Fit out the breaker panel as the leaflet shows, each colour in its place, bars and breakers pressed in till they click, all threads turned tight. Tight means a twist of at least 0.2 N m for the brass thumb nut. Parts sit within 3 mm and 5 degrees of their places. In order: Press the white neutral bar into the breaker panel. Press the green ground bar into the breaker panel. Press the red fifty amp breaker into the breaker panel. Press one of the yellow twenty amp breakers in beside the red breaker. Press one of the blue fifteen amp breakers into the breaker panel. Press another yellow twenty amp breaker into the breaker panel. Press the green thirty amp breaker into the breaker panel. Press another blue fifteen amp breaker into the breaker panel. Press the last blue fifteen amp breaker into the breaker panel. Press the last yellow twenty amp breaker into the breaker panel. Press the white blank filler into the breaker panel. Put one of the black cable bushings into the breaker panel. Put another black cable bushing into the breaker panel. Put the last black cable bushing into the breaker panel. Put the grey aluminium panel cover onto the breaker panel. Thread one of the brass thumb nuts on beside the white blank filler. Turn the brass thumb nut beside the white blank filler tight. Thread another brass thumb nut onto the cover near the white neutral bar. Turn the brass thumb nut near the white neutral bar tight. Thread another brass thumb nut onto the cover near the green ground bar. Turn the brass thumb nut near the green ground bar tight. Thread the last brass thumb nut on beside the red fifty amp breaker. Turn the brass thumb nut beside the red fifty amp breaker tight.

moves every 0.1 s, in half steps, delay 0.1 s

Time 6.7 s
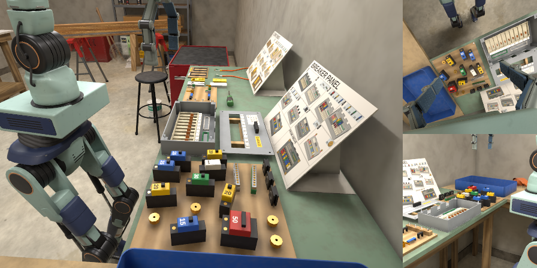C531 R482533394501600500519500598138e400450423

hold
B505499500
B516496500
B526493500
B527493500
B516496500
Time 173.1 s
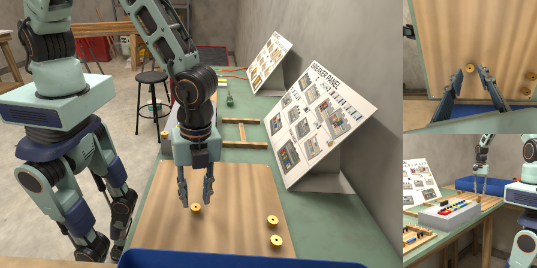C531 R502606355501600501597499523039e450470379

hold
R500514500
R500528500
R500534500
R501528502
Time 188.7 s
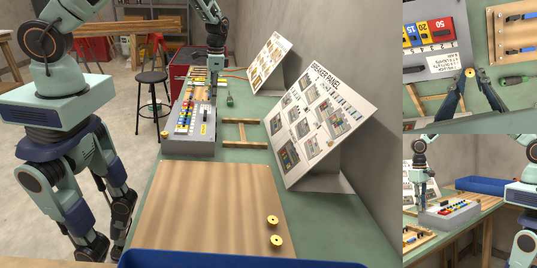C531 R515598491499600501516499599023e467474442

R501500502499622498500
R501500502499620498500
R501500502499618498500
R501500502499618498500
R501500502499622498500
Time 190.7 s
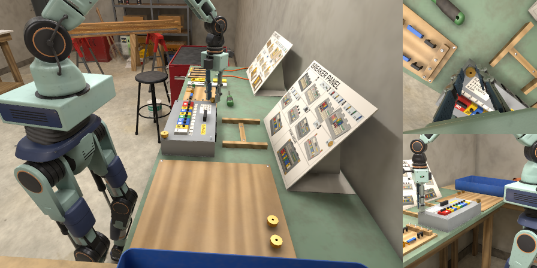C531 R516597491501600501590499456034e457471457

R500496500500380503500
R500498500500378500500
R499500498500380500500
R499500498501382502500
R499502498500380503500e526512461
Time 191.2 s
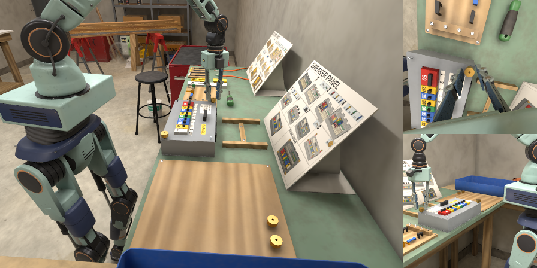C531 R516597491500600501579499561034e463472448

R500502500500378503500
R500500500501380502500
R500500500501380502500
R499500498500380500500
R502500499500382500500
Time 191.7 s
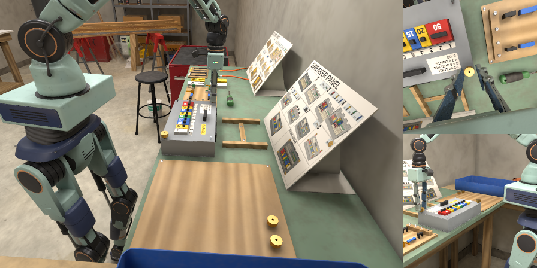C531 R516597491499600500479500598034e468475439

R500500500500380500500e523520463
R500502500501380502500
R502500499501378502500
R502500499500380500500
R500500500500380500500
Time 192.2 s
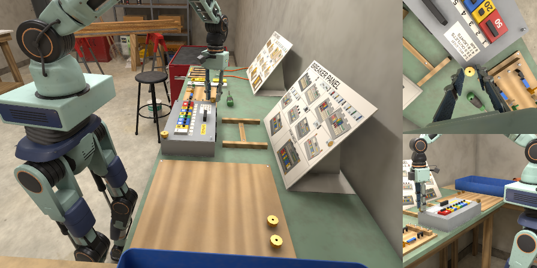C531 R516597491500600499403500523034e474480430

R500502500498380501500
R500502500498380501500e520530470
R500500500501378502500
R499500498501382502500
R498500501500382500500
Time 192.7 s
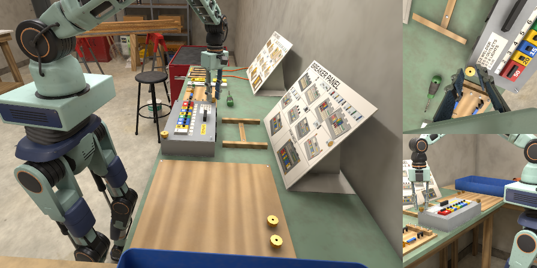C531 R516597490500600500437500423034e478487422

R500502503500378500500
R500504500500380500500e515532477
R500504500500380500500
R500504500500380500500
R500504500500406500480
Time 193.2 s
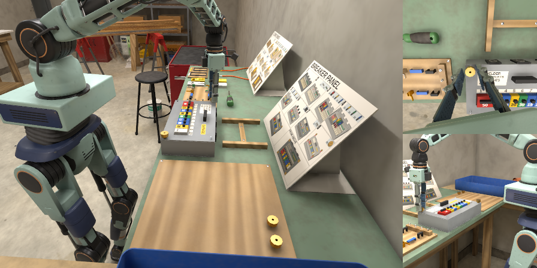C531 R516597491501600500542500409034e481494416

R500504500498454501500
hold
hold
hold
hold
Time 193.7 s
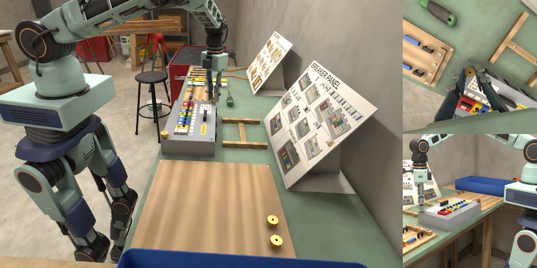C531 R516598491501600500568499427024e482496416

R501500502502528499500e500500497
R500500500502574499500
R500502500502608499500
R500502500500620500500
R500502500500620500500e489476523
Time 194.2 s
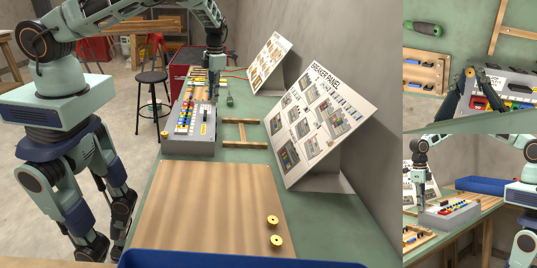C531 R516598490501600500517500401023e480491419

R500502500499620498500
R500502500499618498500
R498502501499620498500
R498502501499620498500e485476526
R500502503499622498500
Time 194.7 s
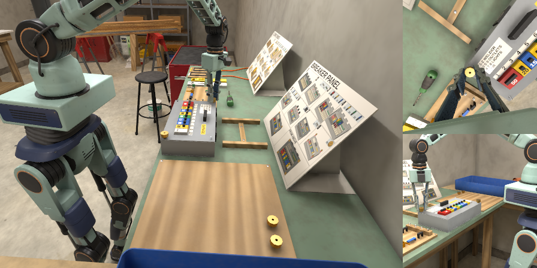C531 R516598490500600499419500442023e477485425

R500502503499622498500
R500502503499620498500
R500502503499620498500
R500502503499620498500e484480529
R500502503499620498500
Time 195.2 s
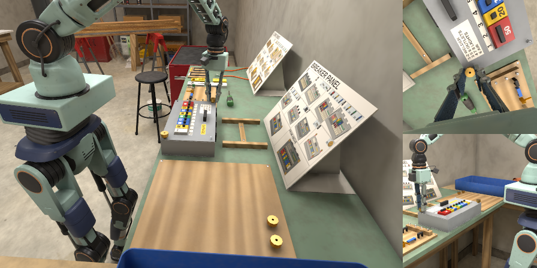C531 R516598490499600500412499548023e472479433

R500502503499620498500
R500502503499620498500
R500500503499620498500
R500500503499620498500
R500500503497620500500e480490534
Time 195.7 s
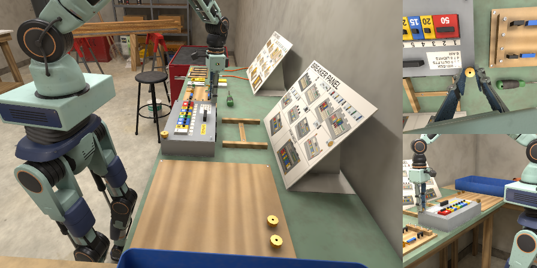C531 R516598490499600501506499600023e467474442

R501500504497618500500
R502500503497620500500
R502500503497622500500
R501500502497618500500
R501500502499620498500
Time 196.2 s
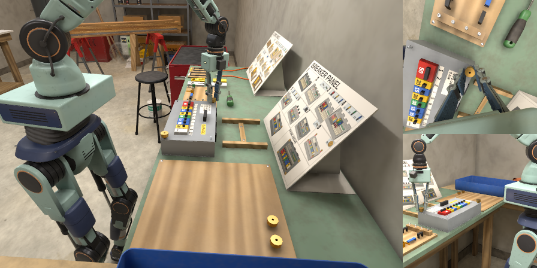C531 R516598491500600501592500538023e461472451

R501500502499620498500e480498534
R501500502499620498500
R501500502499620498500
R501500502499594498500
R501500502499546498500
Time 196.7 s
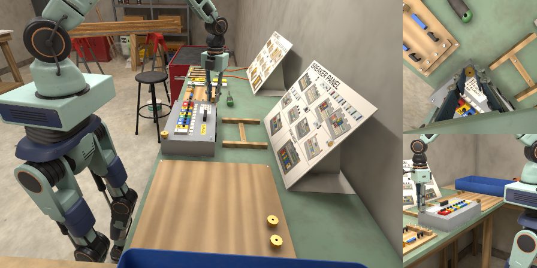C531 R516598491500600501576500435023e456471460

hold
hold
R501500502497498500510
hold
hold
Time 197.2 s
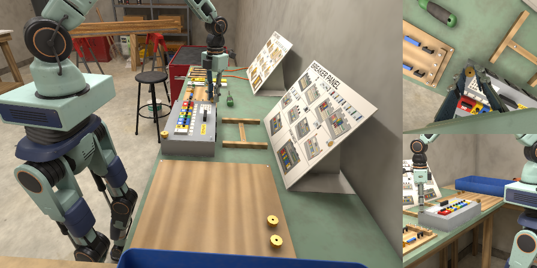C531 R516598491501600501568500426030e456472461

hold
R500500500500490500500
R498498501500450500500
R497496500501408502500
R499494498501386502500
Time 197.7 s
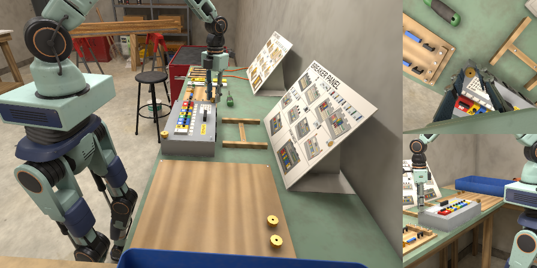C531 R516598491501600500584500446034e457471458

R500494497500382500500
R500498500500380500500
R498500501501382502500
R500500500501384502500
R499500498501382502500
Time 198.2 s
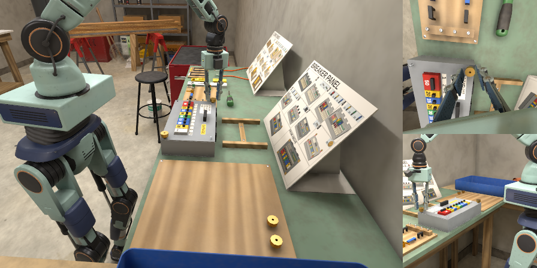C531 R516597491500600501587500550034e462471449

R499500498498380501500
R500500500500380500500
R500500500501382502500e524514462
R500500497500384503500
R502502499500384500500
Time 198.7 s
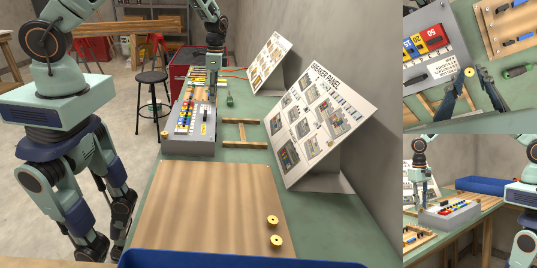C531 R516597491499600500494500600034e467474440

R500502500500380500500
R500500500501380502500
R500500500500382503500e522520466
R500500500500382500500
R500500500500382500500
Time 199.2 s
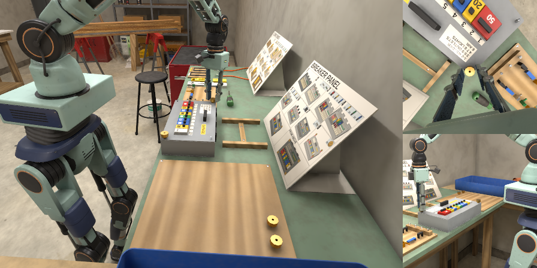C531 R516597491499600499408500539034e473479432

R500500500501382502500
R500502500501382502500e519528469
R502502499500384500500
R500500500500382500500
R500500503500382500500
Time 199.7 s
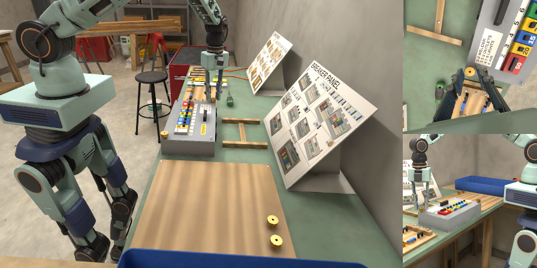C531 R516597490501600499424500436034e477485424

R500500500500380500500e517530473
R500500500500384500500
R500500500500382500500
R500502500498382501500
R500506500498388501500e515534479
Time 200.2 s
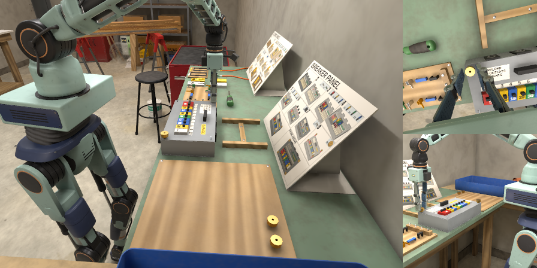C531 R516597491501600500524500403034e480492418

R501506502501420502500
R500504500501456502480
R500502500500482500500
hold
R498502501500500500500
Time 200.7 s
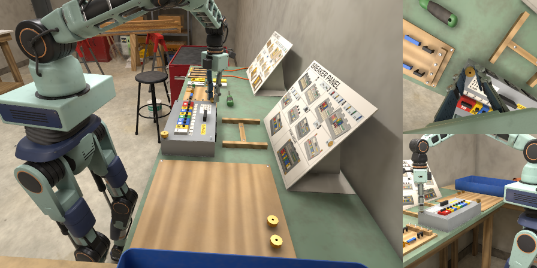C531 R516598491501600501569500427024e482496415

hold
hold
hold
hold
R500502500500548500500
